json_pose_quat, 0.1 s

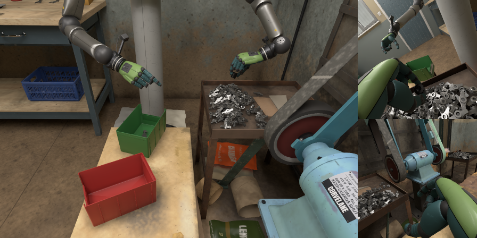R 443 -12 333, -3 75 -66, 92 28 28, 44, tips 15 7 124, 15 87 125, 6 43 74, -10 40 66, -21 39 59. L 350 371 301, -16 -34 -92, 7 93 -36, 9, tips 15 -30 124, 15 -62 125, 7 -45 63, -10 -42 56, -22 -42 51. Camera 1266 -77 746, -79 16 -59, 19 98 1
{"right": {"position": [0.443, -0.012, 0.333], "rotation": [0.238, -0.497, -0.765, -0.334], "gripper": 0.044, "thumb": [0.015, 0.007, 0.124], "index": [0.015, 0.087, 0.125], "middle": [0.006, 0.043, 0.074], "ring": [-0.010, 0.040, 0.066], "little": [-0.021, 0.039, 0.059]}, "left": {"position": [0.350, 0.371, 0.301], "rotation": [0.075, -0.050, -0.980, 0.180], "gripper": 0.009, "thumb": [0.015, -0.030, 0.124], "index": [0.015, -0.062, 0.125], "middle": [0.007, -0.045, 0.063], "ring": [-0.010, -0.042, 0.056], "little": [-0.022, -0.042, 0.051]}}

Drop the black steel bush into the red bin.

{"right": {"position": [0.459, -0.002, 0.357], "rotation": [0.249, -0.478, -0.768, -0.345], "index": [0.014, 0.088, 0.125], "ring": [-0.010, 0.040, 0.065], "little": [-0.022, 0.039, 0.059]}, "left": {"position": [0.377, 0.316, 0.312], "rotation": [0.040, -0.039, -0.969, 0.241], "gripper": 0.000, "thumb": [0.016, -0.046, 0.119], "index": [0.017, -0.046, 0.120], "little": [-0.022, -0.042, 0.050]}}
